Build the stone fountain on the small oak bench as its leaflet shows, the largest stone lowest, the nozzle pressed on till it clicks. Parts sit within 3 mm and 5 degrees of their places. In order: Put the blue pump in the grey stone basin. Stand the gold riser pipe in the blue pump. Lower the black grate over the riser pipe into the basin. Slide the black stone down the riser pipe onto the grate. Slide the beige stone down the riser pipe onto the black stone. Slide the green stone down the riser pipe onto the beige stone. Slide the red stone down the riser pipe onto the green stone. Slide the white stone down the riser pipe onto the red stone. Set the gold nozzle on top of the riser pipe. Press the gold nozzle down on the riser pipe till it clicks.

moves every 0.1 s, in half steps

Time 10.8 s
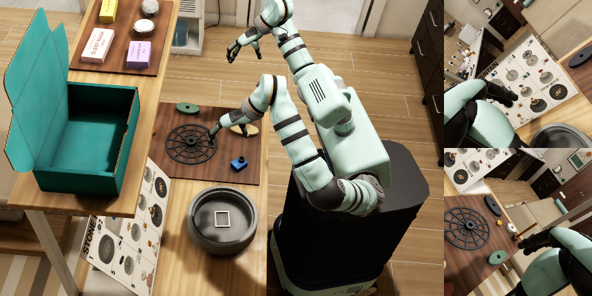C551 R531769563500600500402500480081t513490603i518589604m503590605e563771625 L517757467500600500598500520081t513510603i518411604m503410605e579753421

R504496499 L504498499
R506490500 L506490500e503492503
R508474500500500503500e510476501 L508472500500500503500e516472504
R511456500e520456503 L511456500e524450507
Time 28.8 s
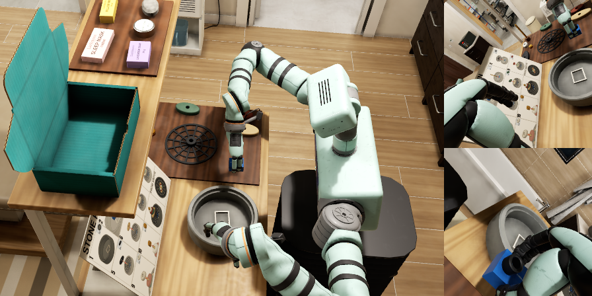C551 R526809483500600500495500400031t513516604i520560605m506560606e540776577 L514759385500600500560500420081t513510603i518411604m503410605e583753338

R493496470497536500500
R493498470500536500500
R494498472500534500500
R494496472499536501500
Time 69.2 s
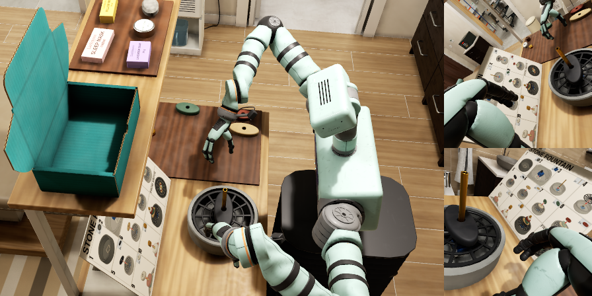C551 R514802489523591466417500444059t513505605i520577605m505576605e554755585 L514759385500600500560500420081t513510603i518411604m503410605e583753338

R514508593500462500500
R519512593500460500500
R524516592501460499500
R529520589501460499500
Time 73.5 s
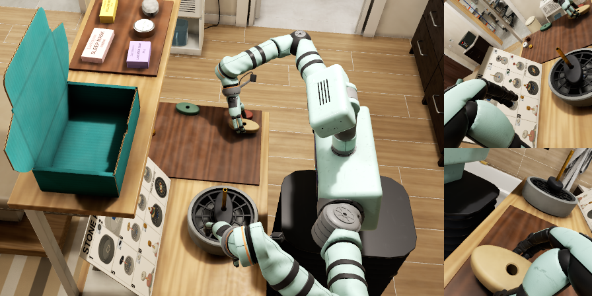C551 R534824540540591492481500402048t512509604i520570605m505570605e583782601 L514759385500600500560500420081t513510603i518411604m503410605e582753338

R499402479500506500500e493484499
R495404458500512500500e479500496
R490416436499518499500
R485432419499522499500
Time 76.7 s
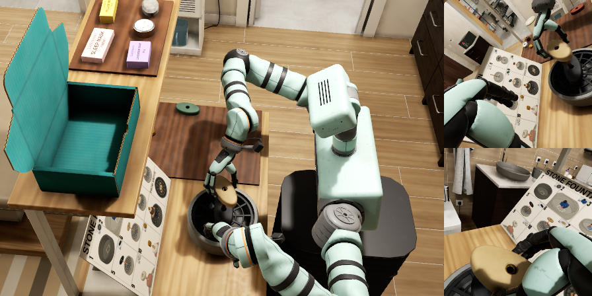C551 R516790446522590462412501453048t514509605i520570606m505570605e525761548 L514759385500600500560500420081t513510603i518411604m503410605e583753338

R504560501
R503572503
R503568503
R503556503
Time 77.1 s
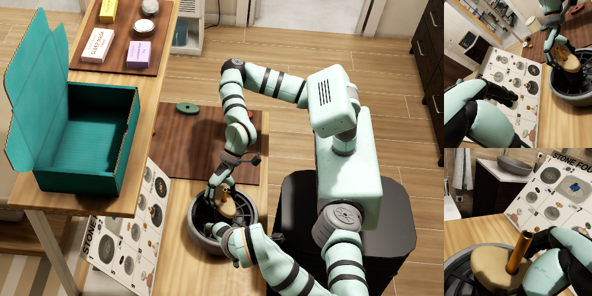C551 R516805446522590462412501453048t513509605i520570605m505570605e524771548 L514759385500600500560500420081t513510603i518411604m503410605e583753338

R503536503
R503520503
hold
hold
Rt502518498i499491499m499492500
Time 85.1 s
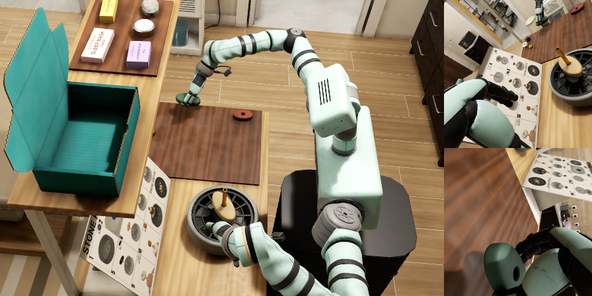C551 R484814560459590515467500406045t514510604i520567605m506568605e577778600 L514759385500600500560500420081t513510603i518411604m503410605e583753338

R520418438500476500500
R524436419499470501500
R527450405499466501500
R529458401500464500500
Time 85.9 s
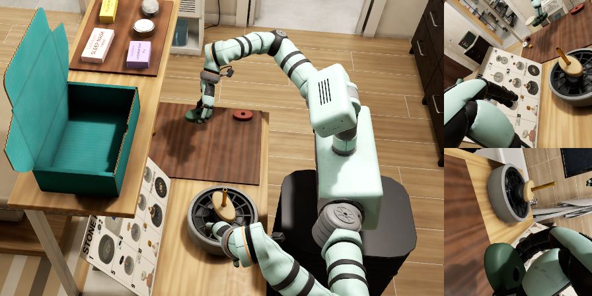C551 R496794520457590493517501401045t514510604i520567605m506568605e561776593 L514759385500600500560500420081t513510603i518411604m503410605e583753338

R529462401499462501500
R529462401499464501500
R529460401500464500500
R529460401499464499500
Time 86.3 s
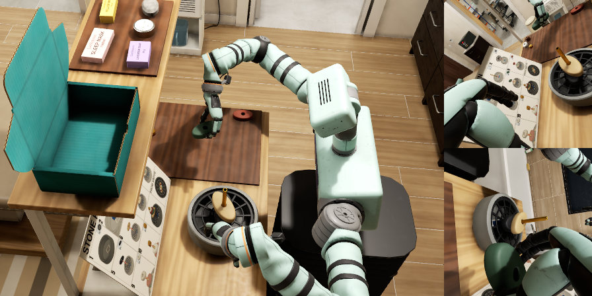C551 R502786498461590482544501410045t514510604i520567605m506568605e546775582 L514759385500600500560500420081t513510603i518411604m503410605e583753338

R527462403497464500500t499514498
R527464403499464501500
R527466403499464501500
R529474401499464499500
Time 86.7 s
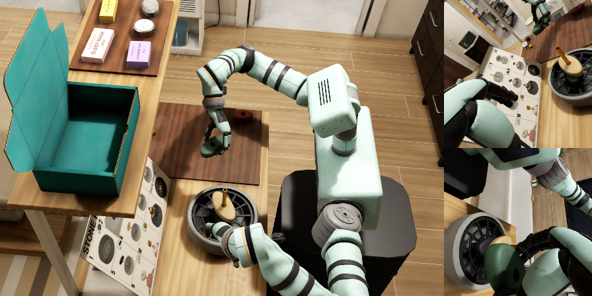C551 R508780476467590471567500426045t513510604i520567605m506568605e532771566 L514759385500600500560500420081t513510603i518411604m503410605e583753338

R529482401499464499500
R529488401499464501500
R529494404497466503500
R524498419499472501500
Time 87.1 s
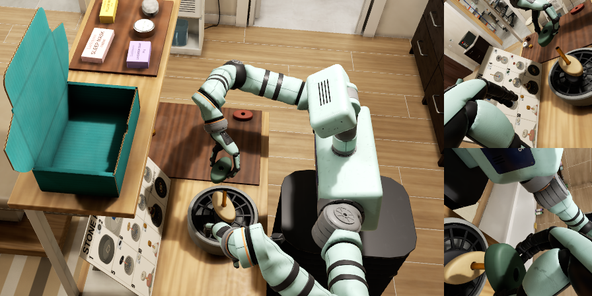C551 R514778453477590464584500446045t513510604i520567605m506568605e523769544 L514759384500600500560500420081t513510603i518411604m503410605e583753338

R519500439499478501500
R513510462499486501500
R509518477497492500500
R506512492
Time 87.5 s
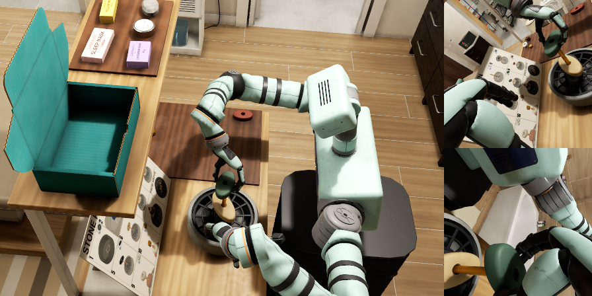C551 R517782445480590461589500455045t513510604i520567605m506568605e521771533 L514759385500600500560500420081t513510603i518411604m503410605e583753338

hold
hold
hold
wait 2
R503496506
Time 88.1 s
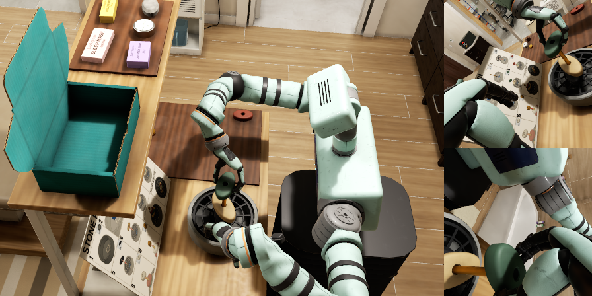C551 R517782445480590461589500454045t513510604i520567605m506568605e521772533 L514759385500600500560500420081t513510603i518411604m503410605e583753338

hold
hold
hold
R503504500500496500500
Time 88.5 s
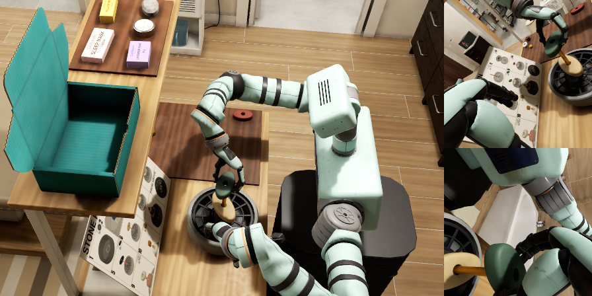C551 R517782445480590461589500454045t513510604i520567605m506568605e521772534 L514759385500600500560500420081t513510603i518411604m503410605e583753338

R503514500499494501500
R504516501499496501500
R503514503500498500500
R503518503
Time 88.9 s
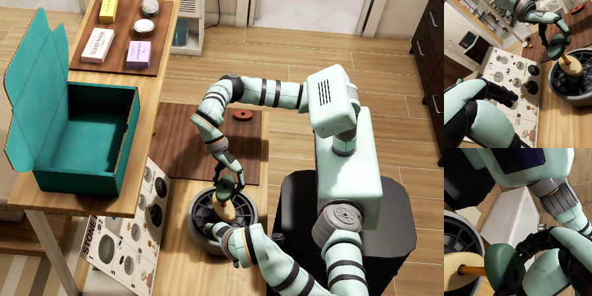C551 R517786445481590460590500457045t513510604i520567605m506568605e521775533 L514759385500600500560500420081t513510603i518411604m503410605e583753338

R503526503
R504544501
R504558501e501540507
R503556503e503536508
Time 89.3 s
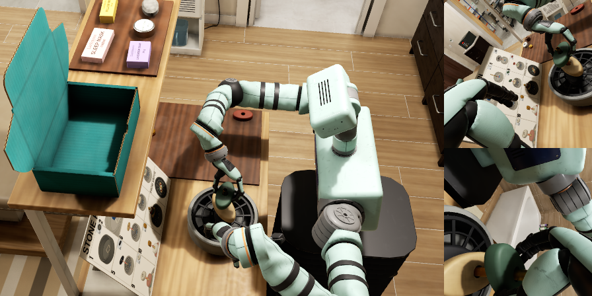C551 R517796445481590460590500457045t513510604i520567605m506568605e521781535 L514759385500600500560500420081t513510603i518411604m503410605e583753338

R503546503
R503530503
R503518503
hold
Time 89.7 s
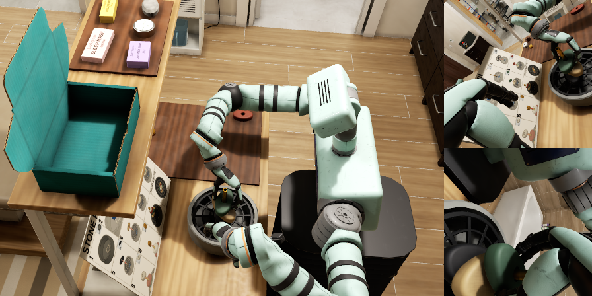C551 R517804445481590460590500457045t513510604i520567605m506568605e521787536 L514759385500600500560500420081t513510603i518411604m503410605e583753338

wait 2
R501498501t501511499i500495500m499494499
Rt500504500i500498500m500498500
Rt500499500i500501500m500501500
Rt500499500i500501500
Rt500498500i500502500m500502500
Rt500498500i500503500m500503500
Rt500494500i500506500m500506500
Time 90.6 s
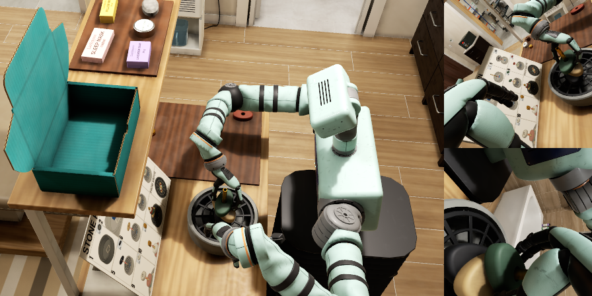C551 R517804445481590460590500457051t513507604i520570605m505571605e521787536 L514759385500600500560500420081t513510603i518411604m503410605e583753338

Rt500493500i500508500m500507500
Rt500495500i500506500
hold
R503494503
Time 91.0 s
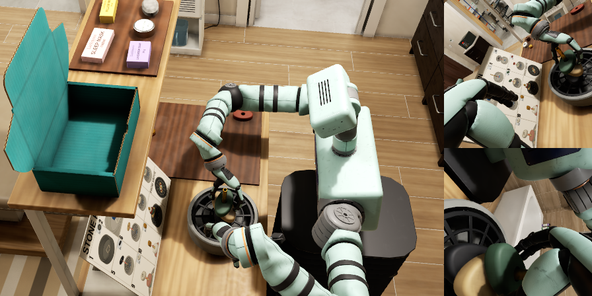C551 R517804445481590460590500457063t513502604i520577605m506577605e521787536 L514759385500600500560500420081t513510603i518411604m503410605e583753338

R506478506
R508460511
R517450531
R527450555t500503500i500498500m500498500
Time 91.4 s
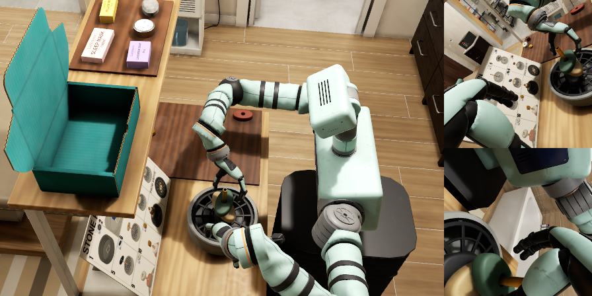C551 R519796450481590460590500457063t513501604i520577605m505577605e521783538 L514759384500600500560500420081t513510603i518411604m503410605e583753338

R531460576501506499500t500505500
R529476592506512497500t500502500
R521496600509520494500t500505500i500498500m500498500
R514512602511524492500t500499500i500499500m500499500
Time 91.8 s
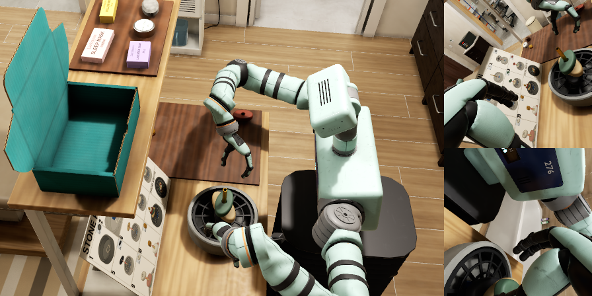C551 R523793470478592466585500447056t513506604i520575605m505575605e527779557 L514759385500600500560500420081t513510603i518411604m503410605e583753338

R512518603513526490500
R511520605513528490500t500498500
R511520605511528489500
R509522603511526489500
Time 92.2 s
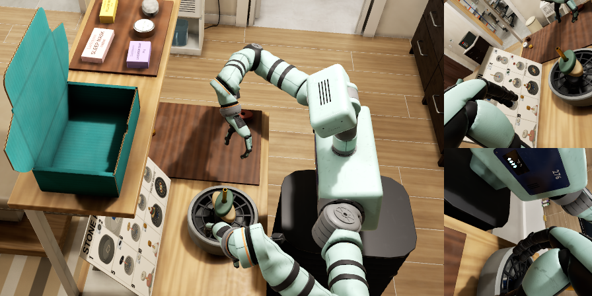C551 R525798493479595478572500430058t513504604i520574605m505575605e540779577 L514759385500600500560500420081t513510603i518411604m503410605e583753338

R509522603511526489500
R509524603510528487500
R511524602510528487500
R509524603509528489500
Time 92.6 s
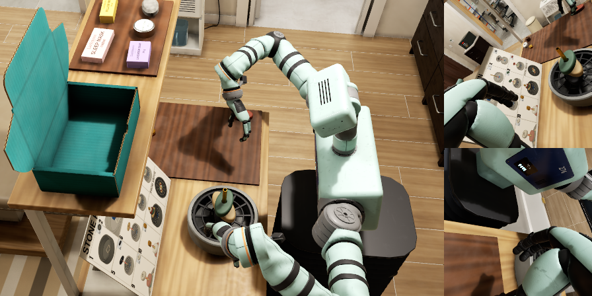C551 R527803515484598488556499417058t513504604i520574605m505575605e559777592 L514759385500600500560500420081t513510603i518411604m503410605e583753338

R509524603509528489500
R509526603510528487500
R509526598507526487500
R508526591506524489500e562482512
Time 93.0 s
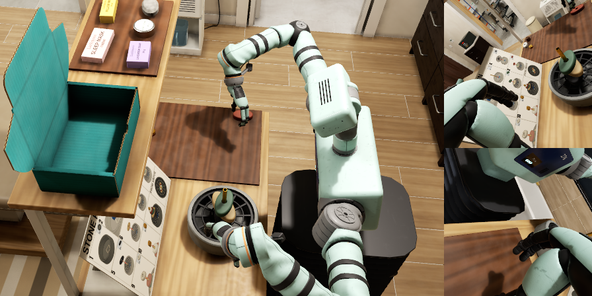C551 R528809537491599495538499407058t513504604i520574605m505575605e579770599 L514759385500600500560500420081t513510603i518411604m503410605e583753338

R508528591506524489500e549512510
R508534593506526486500e548528512
R508532579506524489500e535522507
R507524555504516493500e523508503
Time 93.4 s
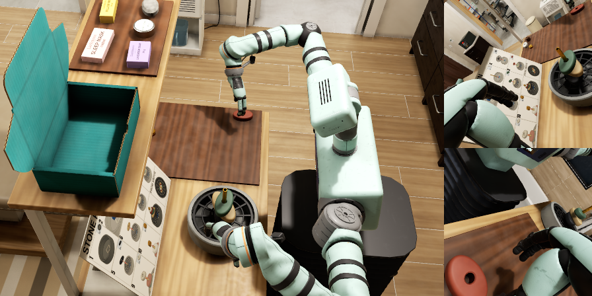C551 R529816554498600499521499402058t513504604i520574605m505575605e589772601 L514759385500600500560500420081t513510603i518411604m503410605e583753338

R506512531503508494500e510504501
Re501506501
hold
hold
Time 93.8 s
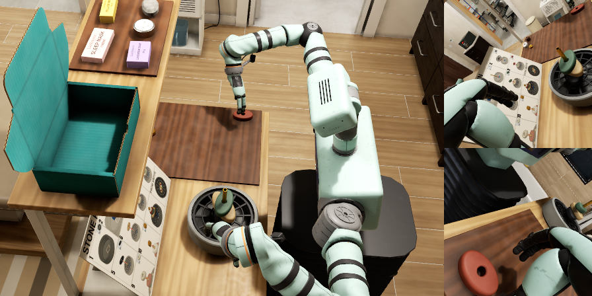C551 R529817557500600500519500402058t513504604i520574605m505575605e591773602 L514759385500600500560500420081t513510603i518411604m503410605e583753338

hold
hold
hold
R501498499
hold
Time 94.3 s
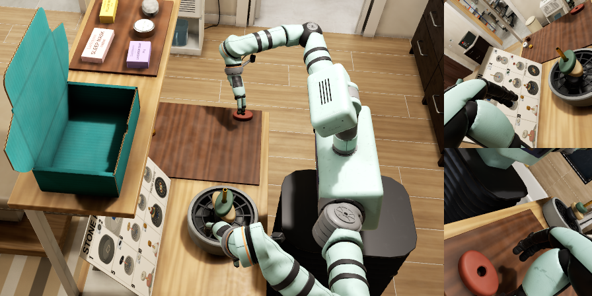C551 R529817557500600500519500402058t513504604i520574605m505575605e591773602 L514759385500600500560500420081t513510603i518411604m503410605e583753338

hold
R511510500
R520524503
R524534504
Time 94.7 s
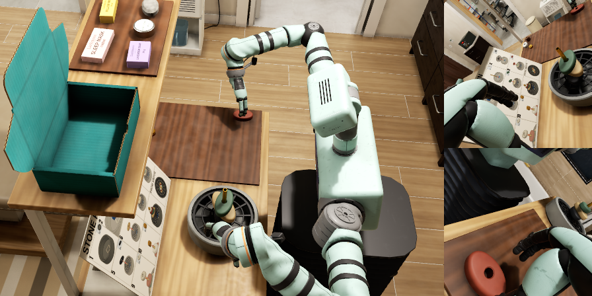C551 R531821557500600500519500402058t513504604i520574605m505575605e592772602 L514759385500600500560500420081t513510603i518411604m503410605e583753338

R524538504
R518534501
R511526500
R504522501
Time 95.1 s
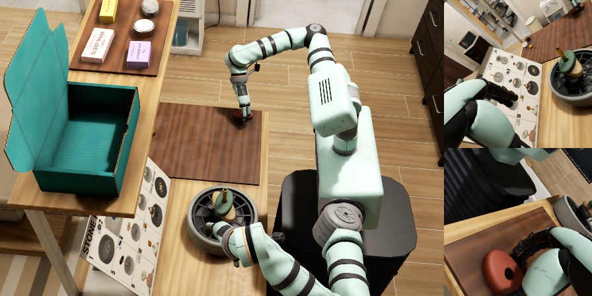C551 R534829558500600500519500402058t513504604i520574605m505575605e595774602 L514759385500600500560500420081t513510603i518411604m503410605e583753338

R503520500
R503510500
hold
hold
Rt500505500i500495500m500495500
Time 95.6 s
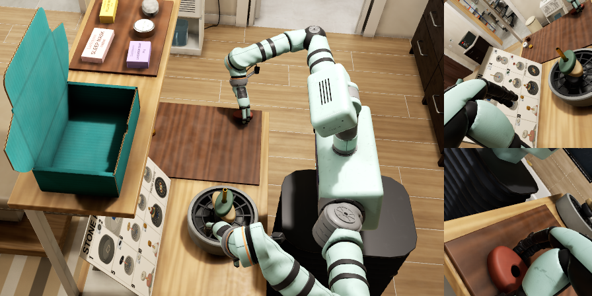C551 R534831558500600500519500402058t513504604i520574605m505575605e595777602 L514759385500600500560500420081t513510603i518411604m503410605e583753338

hold
Rt500505500i500495500m500495500
Rt500505500i500495500m500495500
Rt500505500i500495500m500495500
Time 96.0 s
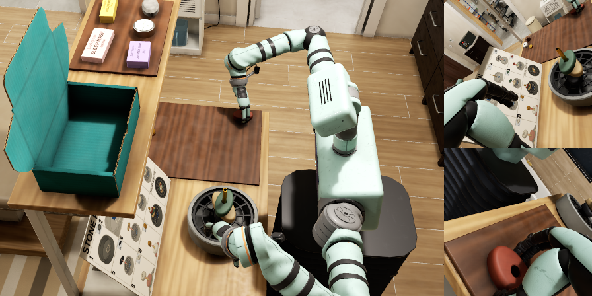C551 R534831558500600500519500402045t513510604i520568605m505568606e595777602 L514759385500600500560500420081t513510603i518411604m503410605e583753338

Ri500495500m500495500
Rt500504500i500501500m500494500
Rt500499500i500499500m500499500
Rt500504500i499498500m500498499
Rt501509499i499495499m500496498
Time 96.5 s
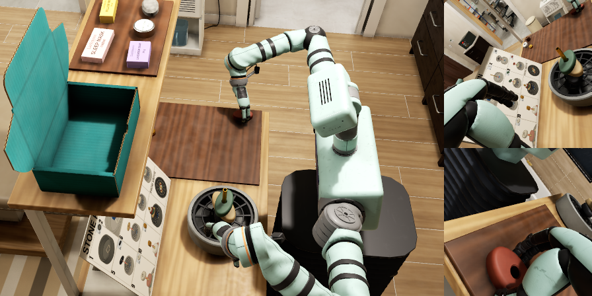C551 R534831558500600500519500402042t513511605i520567605m505565606e595777602 L514759385500600500560500420081t513510603i518411604m503410605e583753338

Rt501512498i499494499m500495498
hold
R503486500t500511499i500494500m500494499
R503466500
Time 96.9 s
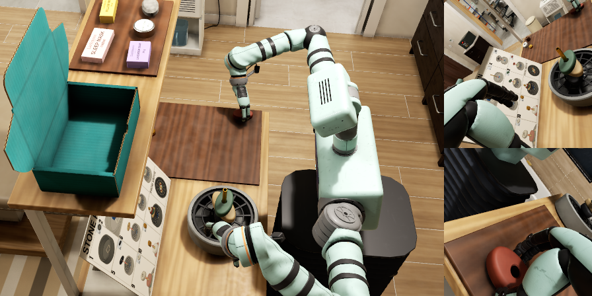C551 R534829558500600500519500402040t513513604i520566605m505565605e595776602 L514759385500600500560500420081t513510603i518411604m503410605e583753338

R500440494500502500500
R497414486500504500500e500476497
R490406467500510500500e489520503
R480416443500520500500e469514500
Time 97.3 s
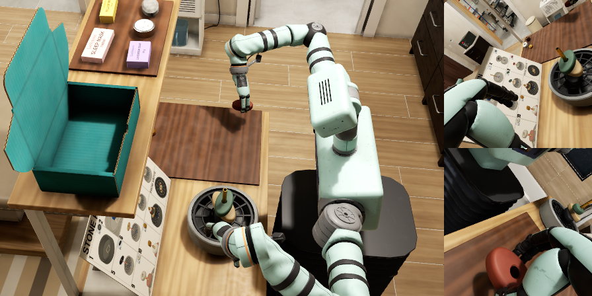C551 R532812552500600500513500401040t512512605i520565606m506564605e594773602 L514759385500600500560500420081t513510603i518411604m503410605e583753338

R469432424500526500500e455496497
R464452409499532501500e438510494
R459462399499534501500
R459464397499534501500
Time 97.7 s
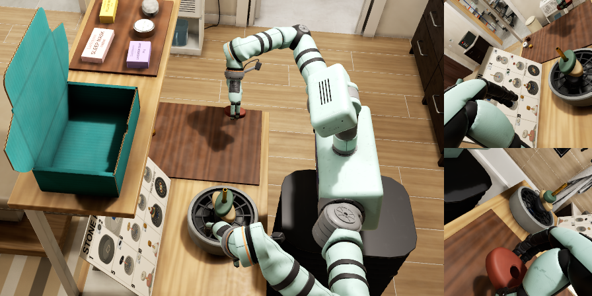C551 R524802532501600502489502401040t512512605i520565606m506564605e581775600 L514759385500600500560500420081t513510603i518411604m503410605e583753338

R462464397497534503500t502512498
R466462398497534503500
R472460395497534503500
R476458394497534503500
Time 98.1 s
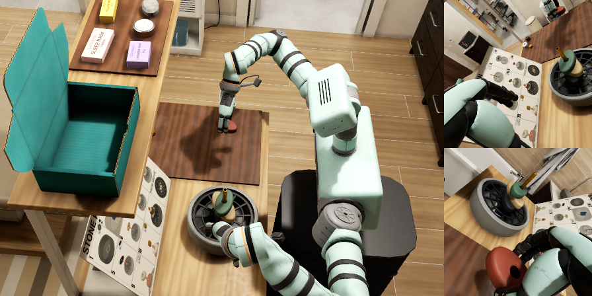C551 R517795510501600501464501407040t513513604i520566606m506564605e560775593 L514759385500600500560500420081t513510603i518411604m503410605e583753338

R481456395497534503500
R486456395497534503500
R492454395499534501500
R499452397499534501500
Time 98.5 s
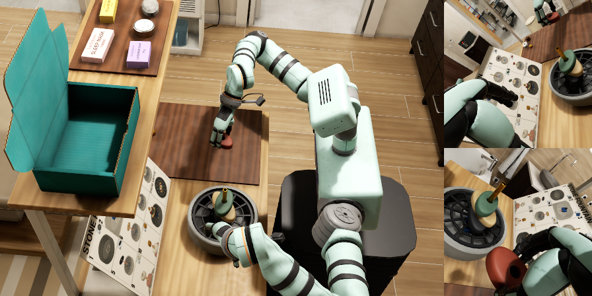C551 R514785487501600501441502419040t513513604i520566606m506564605e542765577 L514759385500600500560500420081t513510603i518411604m503410605e583753338

R505454394497536503500e440440405
R506462393497536503500e450436398
R508474391499534501500e462434391
R508486388499534501500e472438381
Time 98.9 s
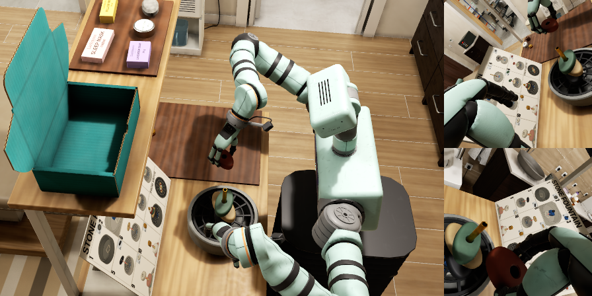C551 R515779463501600501422501437040t513513604i520566606m506564605e531750554 L514759385500600500560500420081t513510603i518411604m503410605e583753338

R507492397497530503500e482452388
R507500417497526503500
R506506441499518501500
R503516463499512501500
